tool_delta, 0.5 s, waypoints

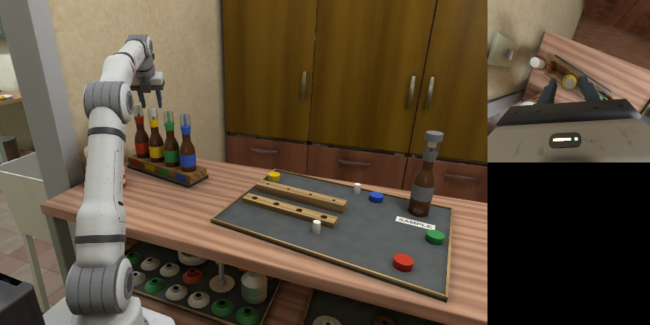R -339 268 1226, -3 92 39, 100 0 5, 48. Base. Camera 1662, 0 38 93, 100 1 0

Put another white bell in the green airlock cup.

R481510466 B500500500
